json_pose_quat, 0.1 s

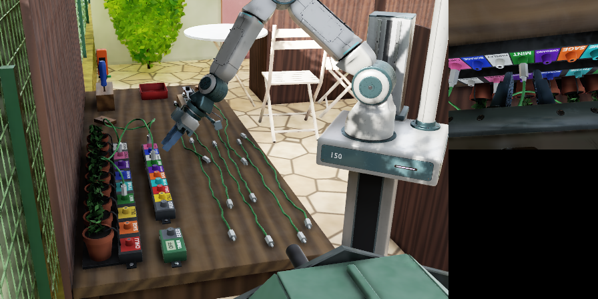R 353 -546 88, 39 -53 -76, 80 60 -1, 29. Base. Camera 1598 256 699, -83 -40 -39, -44 90 0
{"arm": {"position": [0.353, -0.546, 0.088], "rotation": [0.310, 0.419, 0.839, -0.159], "gripper": 0.029}, "base": [0.000, 0.000, 0.000]}

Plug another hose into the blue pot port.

{"arm": {"position": [0.348, -0.535, 0.092], "rotation": [0.263, 0.445, 0.844, -0.141]}}
